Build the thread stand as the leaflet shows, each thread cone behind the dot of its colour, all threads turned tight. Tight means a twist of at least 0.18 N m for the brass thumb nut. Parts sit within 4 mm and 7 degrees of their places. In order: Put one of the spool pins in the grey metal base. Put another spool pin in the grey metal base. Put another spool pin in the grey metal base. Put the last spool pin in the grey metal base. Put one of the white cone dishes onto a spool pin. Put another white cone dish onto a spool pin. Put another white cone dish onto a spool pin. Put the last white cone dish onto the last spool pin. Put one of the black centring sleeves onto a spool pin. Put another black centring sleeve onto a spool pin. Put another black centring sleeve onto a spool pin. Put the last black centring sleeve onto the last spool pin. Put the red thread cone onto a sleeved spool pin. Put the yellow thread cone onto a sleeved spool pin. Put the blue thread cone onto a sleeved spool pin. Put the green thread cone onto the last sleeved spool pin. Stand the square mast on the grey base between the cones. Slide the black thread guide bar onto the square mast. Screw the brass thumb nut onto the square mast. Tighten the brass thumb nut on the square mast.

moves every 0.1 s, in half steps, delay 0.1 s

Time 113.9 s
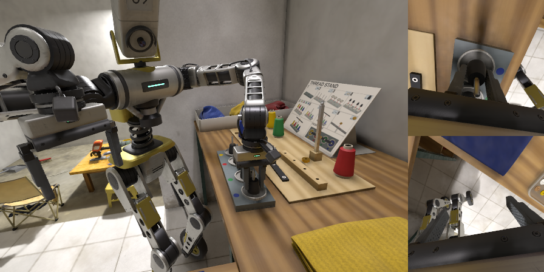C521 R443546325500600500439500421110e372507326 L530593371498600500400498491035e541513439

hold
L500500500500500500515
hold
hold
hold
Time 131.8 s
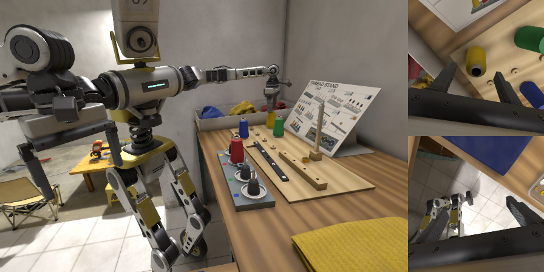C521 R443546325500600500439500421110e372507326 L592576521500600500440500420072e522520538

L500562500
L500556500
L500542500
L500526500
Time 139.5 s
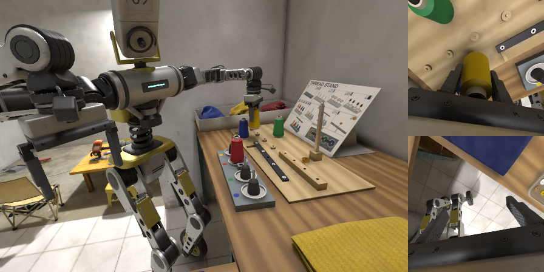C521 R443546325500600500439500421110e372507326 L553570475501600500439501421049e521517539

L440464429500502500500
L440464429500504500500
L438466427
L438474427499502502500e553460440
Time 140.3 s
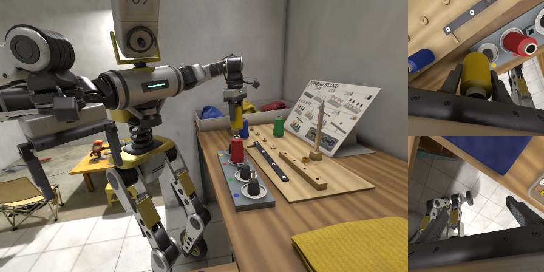C521 R443546325500600500439500421110e372508326 L527561445501600501436501423049e543503513

L480512478
L494504492
hold
hold
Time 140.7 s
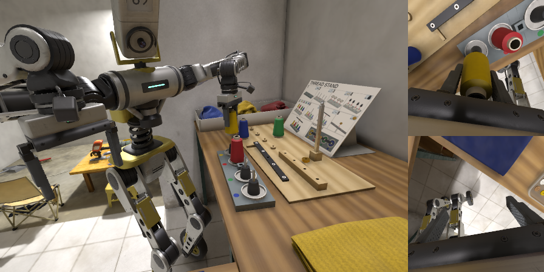C521 R443546325500600500439500421110e372508326 L523563441500600501436501423049e544503509

hold
L502508501499500502500
L503514500
L503518500
L500522500
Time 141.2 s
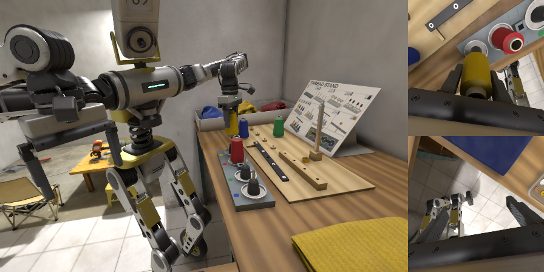C521 R443546325500600500439500421110e372508326 L524565441499600500436500423049e545504510

L499532502
L500544500
L500558500
L500566500
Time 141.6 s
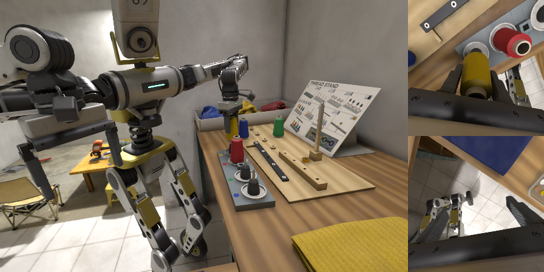C521 R443546325500600500439500421110e372508326 L524573441500600500436500423049e546508509

L500562500e507516488
L500548500
L500526500
hold
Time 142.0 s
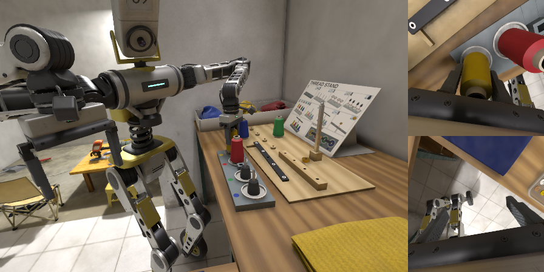C521 R443546325500600500439500421110e372507326 L524585441499600500436500423049e547511506

hold
L500500500500500500515
hold
hold
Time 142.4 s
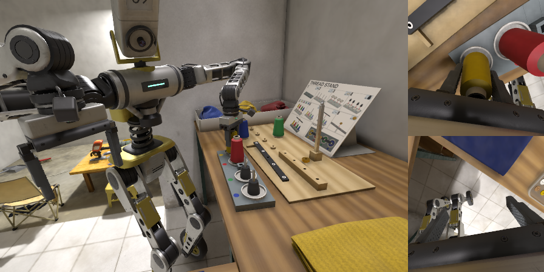C521 R443546325500600500439500421110e372507326 L524585441500600500437500423064e547511506

hold
L500500500
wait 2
L500474500
L500446500
L500424500
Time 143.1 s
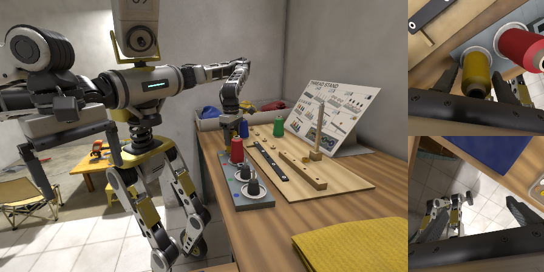C521 R443546325500600500439500421110e372507326 L524580441500600500436500423064e546509508

L500416503
L507422516500504500500
L516436534500506500500
L527468562500508500500
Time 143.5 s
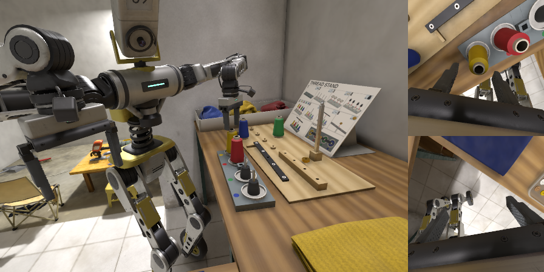C521 R443546325500600500439500421110e372507326 L525563444500600500435500424064e542505515

L536498585500510500508
L541514594500510500500
L541516594502512501500
L539516593503512500500e412552570
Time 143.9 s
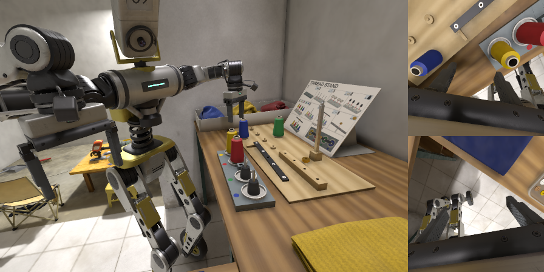C521 R443546325500600500439500421110e372507326 L533564463499600499429499430072e526515535

L541516594501512498500e410550560
L541516594501512498500e416548544
L541514592501512498500e424532535
L533512575500510500500e442524522
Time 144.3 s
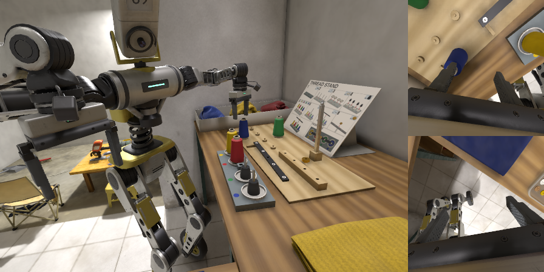C521 R443546325500600500439500421110e372507326 L542568483500600499423499436072e507524546

L525510560503508500500
L515506531
L505502509
hold
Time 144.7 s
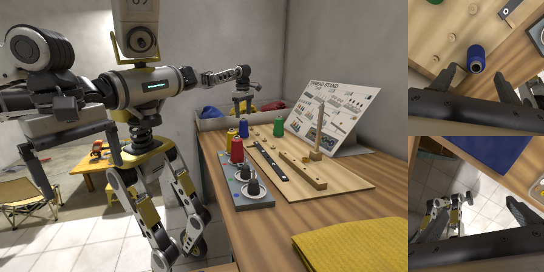C521 R443546325500600500439500421110e372507326 L545569491500600500421500439072e502526548

L500500500500500500500
L500500500
L500502500
L500518500
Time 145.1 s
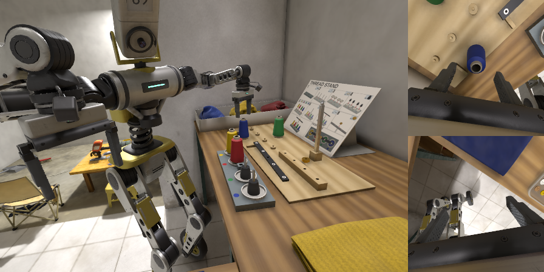C521 R443546325500600500439500421110e372507326 L545569491500600500421500439072e502526548

L500538500
L500554500
L500562500e493504502
L500562500
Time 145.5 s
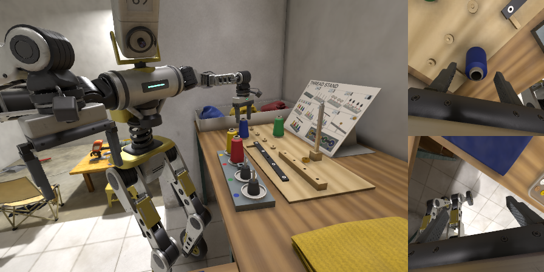C521 R443546325500600500439500421110e372507326 L545580491499600500421500439072e501526548

L500556500
L500542500
L500526500
L500512500
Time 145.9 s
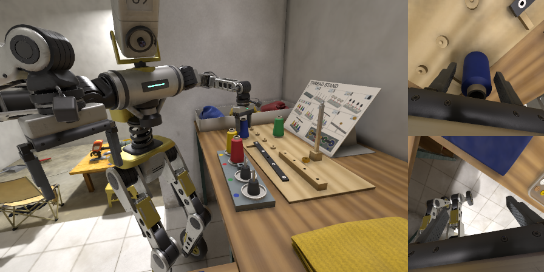C521 R443546325500600500439500421110e372507326 L545589491500600500421500439072e502525548

hold
hold
L500500500500500500460
L500500500500500500460
